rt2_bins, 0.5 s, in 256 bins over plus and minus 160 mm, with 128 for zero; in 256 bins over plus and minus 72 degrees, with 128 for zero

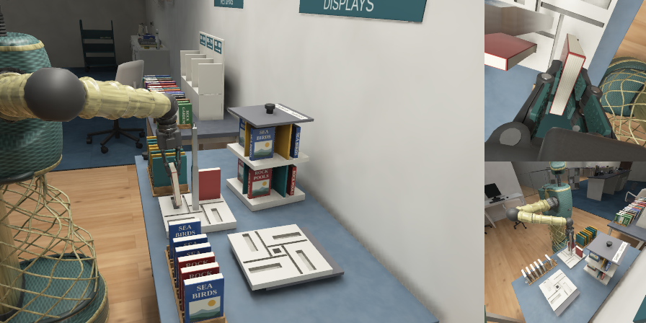R 548 -362 174, 7 -3 -100, -99 10 -8, 20. Base. Camera 275 -1562 725, 38 84 -39, 92 -40 4

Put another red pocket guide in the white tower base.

0 128 129 124 128 129 128 255 128 128 128
